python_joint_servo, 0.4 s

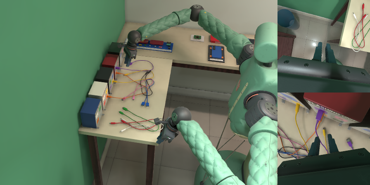R joints 98 55 -101 98 -89 69 -169, 855 -323 102, 22 14 -96, 54 -84 0, 25. L joints 113 84 -102 141 -101 81 -123, 555 377 199, 43 -1 -90, -2 -100 0, 12. Torso joints 564. Base. Camera 519 1299 1366, 11 -72 -68, -99 -16 1
right.servo_j([1.704, 0.956, -1.760, 1.711, -1.562, 1.212, -2.958])
right.gripper.move(0.025)
left.servo_j([1.967, 1.466, -1.778, 2.462, -1.771, 1.406, -2.148])
left.gripper.move(0.012)
torso.move(0.564)
base.move(0.000, 0.000, 0.000)

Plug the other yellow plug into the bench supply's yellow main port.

right.servo_j([1.679, 0.952, -1.762, 1.673, -1.569, 1.196, -2.960])
